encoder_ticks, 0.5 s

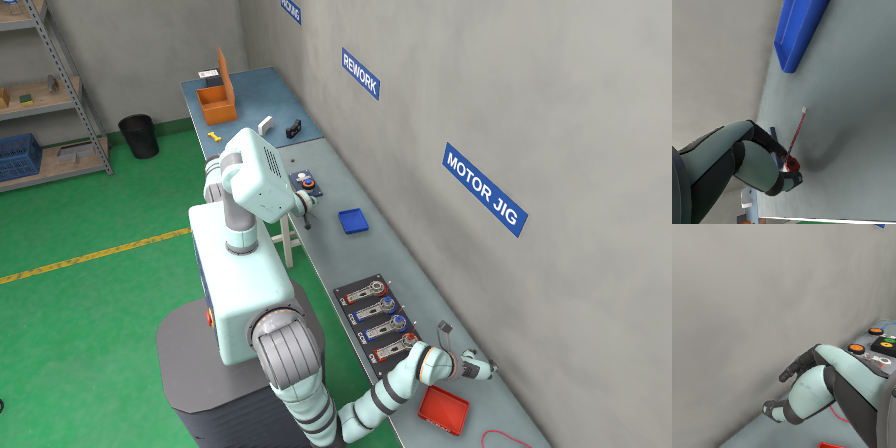R joints 10 13 14 130 32 -91 101, 493 -325 161, 67 41 -62, 51 -86 0, 18, tips 13 18 104, 13 61 105, 6 37 62. L joints 2 75 -29 124 44 -107 97, 336 484 23, -22 53 -82, -92 -39 0, 7, tips 13 -25 104, 13 -52 105, 6 -37 54. Torso joints 252. Base. Camera -23 -620 1080, 29 65 -70, 91 -41 0
2164,2192,2206,3531,2408,1018,3198,18,13,18,104,13,61,105,6,37,62,2074,2903,1723,3460,2554,826,3149,7,13,-25,104,13,-52,105,6,-37,54,252,0,0,2048

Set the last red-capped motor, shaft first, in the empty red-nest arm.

2164,2192,2206,3531,2408,1017,3198,18,13,17,104,13,60,105,6,37,61,2118,2918,1831,3563,2796,871,3163,0,13,-34,102,14,-42,103,6,-38,54,252,0,0,2048
